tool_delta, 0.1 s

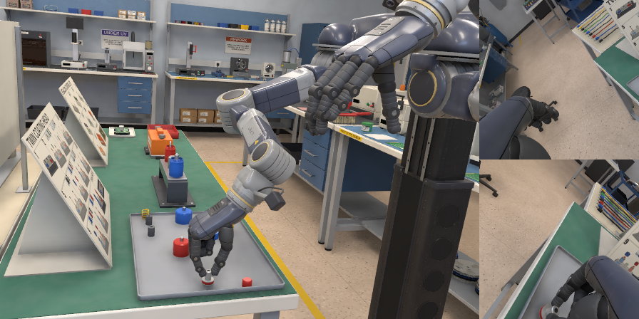R -26 417 740, 0 100 0, -96 0 -28, 0, tips 15 35 124, 16 57 125, 7 44 67, -9 40 59, -21 40 54. L 155 88 551, 0 100 0, 96 0 27, 96, tips 15 12 123, 21 -106 124, 4 -106 125, -13 -107 122, -28 -104 102. Base. Camera 1314, 2 26 97, 100 -8 0

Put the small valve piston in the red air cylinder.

R493500473500500500499t501506498i501494498m500500498r499501499l500501499 L500500500500500500500 B500500500
